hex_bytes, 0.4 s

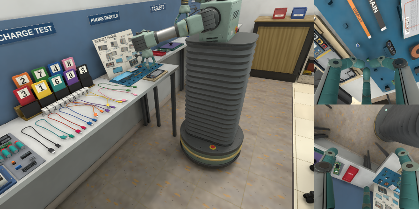R 216 229 1583, 0 100 0, -54 0 -84, 142, tips 0 -82 147, 71 41 147, -71 41 147. L -104 478 1292, 1 100 0, -84 1 55, 12, tips 0 16 132, 11 -7 132, -11 -7 132. Base. Camera 1310, -4 54 84, 100 8 0

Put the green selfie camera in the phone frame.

8008008008008008000008008008008008008008008008007F580C8057FC80A7F2E8A8007EE80A8167F480A7EE7ED80C800800800
